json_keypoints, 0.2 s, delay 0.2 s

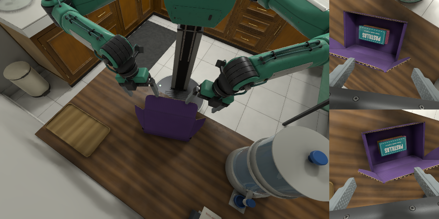R 580 -176 283, 2 28 -96, 5 96 28, 108. L 599 60 283, -1 -28 -96, 5 96 -28, 106. Base. Camera 910 -56 806, -46 -4 -89, -14 99 3
{"right": {"points": [577.9, -209.5, 397.9, 577.1, -236.7, 264.8, 583.9, -114.5, 300.9]}, "left": {"points": [600.9, 93.5, 398.5, 602.9, 120.3, 265.7, 596.1, -0.3, 300.9]}, "base": [0.0, 0.0, 0.000]}

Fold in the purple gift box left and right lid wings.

{"right": {"points": [561.1, -206.3, 344.5, 559.2, -235.7, 211.8, 567.0, -113.0, 245.9]}, "left": {"points": [583.9, 92.3, 344.0, 585.3, 121.6, 211.7, 578.8, 0.4, 244.6]}, "base": [0.1, 0.1, 0.000]}
